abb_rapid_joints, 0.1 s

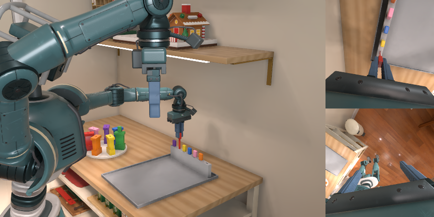R joints -16 145 43 78 -39 110 -153, 388 -283 540, 0 0 -100, 0 -100 0, 110. L joints 77 66 -75 58 -96 89 -64, 487 571 141, 1 0 -100, -82 -57 -1, 11. Torso joints 469. Base. Camera 402 -987 737, 0 96 -28, 100 -1 -1
T_ROB_R: MoveAbsJ [-16.1,144.6,43.5,77.7,-39.3,110.1,-153.1], vmax, fine, tool0;
T_ROB_R: g_MoveTo 110.0;
T_ROB_L: MoveAbsJ [76.7,65.9,-75.4,57.6,-96.0,88.6,-64.4], vmax, fine, tool0;
T_ROB_L: g_MoveTo 10.8;
Set_torso [468.7];
Set_base [0.0,0.0,0.0];

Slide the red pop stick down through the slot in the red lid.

T_ROB_R: MoveAbsJ [-15.9,144.7,43.5,77.9,-39.2,110.1,-152.9], vmax, fine, tool0;
T_ROB_L: MoveAbsJ [79.1,72.9,-73.8,65.8,-95.4,93.2,-58.5], vmax, fine, tool0;
T_ROB_L: g_MoveTo 0.0;
Set_base [-0.1,0.1,0.0];
